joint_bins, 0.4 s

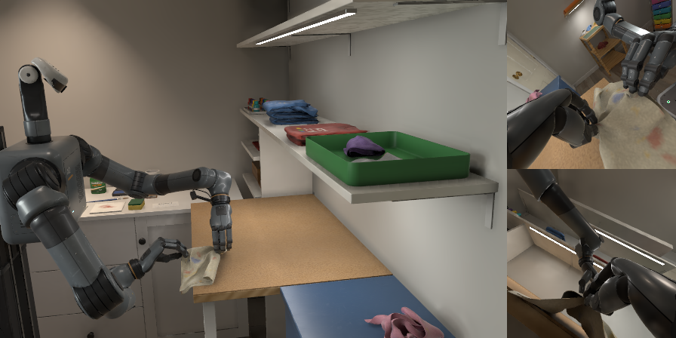R joints 30 29 -95 95 -84 -87 119, 410 64 889, 92 24 -31, 30 8 95, 0, tips 16 42 123, 24 51 125, 6 51 125, -13 48 121. L joints 38 42 -38 104 82 -76 -42, 530 67 892, 0 0 -100, 3 100 0, 0, tips 18 -45 121, 25 -60 123, 6 -53 126, -13 -53 121. Torso joints 657. Base. Camera 420 -1340 1463, 16 96 -22, 98 -17 -4

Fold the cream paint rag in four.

134 135 129 148 134 128 115 0 128 128 128 128 128 128 128 128 128 128 128 128 136 129 134 130 136 120 135 0 128 128 128 128 128 128 128 128 128 128 128 128 128 128 128 128
